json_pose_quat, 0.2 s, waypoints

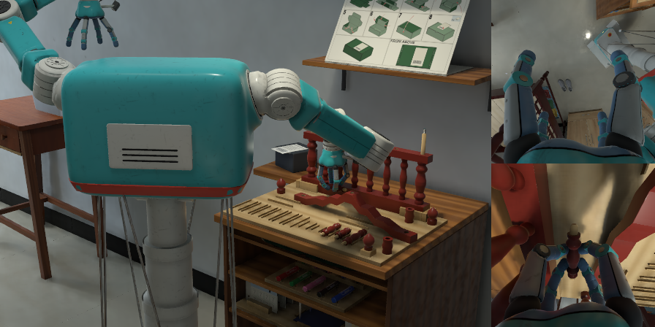R 459 -423 65, 7 -5 -100, -19 98 -6, 19, tips 0 -16 123, 16 0 122, 0 16 122, -17 0 122. L 439 312 505, 0 0 -100, 0 -100 0, 126, tips 0 73 123, 73 0 123, 0 -73 123, -73 0 123. Base. Camera -1501 -368 746, 95 11 -30, 11 -99 -1
{"right": {"position": [0.459, -0.423, 0.065], "rotation": [0.033, -0.098, 0.994, -0.027], "gripper": 0.019, "thumb": [0.000, -0.016, 0.123], "index": [0.016, 0.000, 0.122], "middle": [0.000, 0.016, 0.122], "ring": [-0.017, 0.000, 0.122]}, "left": {"position": [0.439, 0.312, 0.505], "rotation": [0.001, 1.000, 0.000, -0.001], "gripper": 0.126, "thumb": [0.000, 0.073, 0.123], "index": [0.073, 0.000, 0.123], "middle": [0.000, -0.073, 0.123], "ring": [-0.073, 0.000, 0.123]}, "base": [0.000, 0.000, 0.000]}

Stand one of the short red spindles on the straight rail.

{"right": {"position": [0.458, -0.422, 0.081], "rotation": [0.033, -0.098, 0.994, -0.026], "gripper": 0.004, "thumb": [0.000, -0.003, 0.116], "index": [-0.002, 0.000, 0.113], "middle": [0.000, -0.001, 0.113], "ring": [0.000, 0.000, 0.113]}}
